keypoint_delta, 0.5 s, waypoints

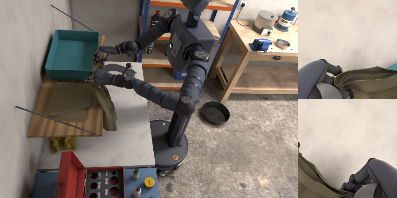R -185 900 1083, -56 72 -40, -78 -62 -2, 0, tips 16 35 125, 22 50 126, 5 49 126, -12 47 122, -27 58 109. L -182 901 949, -58 73 35, 79 61 3, 0, tips 23 -55 118, 21 -71 125, 4 -44 124, -12 -55 122, -27 -87 110. Base. Camera 2204, 10 73 68, 99 -13 0

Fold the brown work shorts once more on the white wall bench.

R498501500500501500500501500t501520493i498488495m500494497r500501500l500498500 L498500499500501501500501501t496485491i500512497m501507496r500499500l500499500 B500500500
